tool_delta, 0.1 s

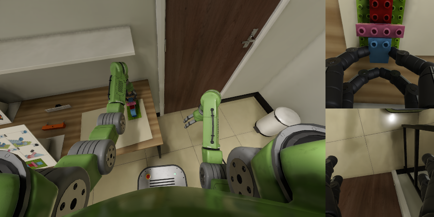R 214 682 308, 0 100 0, -100 0 -9, 126, tips 18 -74 147, 18 74 147, -18 74 147, -18 -74 147. L -237 693 514, 0 100 0, -96 0 -28, 24, tips 18 19 146, 18 -21 146, -18 -5 141, -18 5 141. Base. Camera 784, 0 85 52, 100 0 0

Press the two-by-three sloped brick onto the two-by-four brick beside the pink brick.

R499500500500500500500 L502500518500500500485t500466482i500546471m500527482r500473482 B500500500
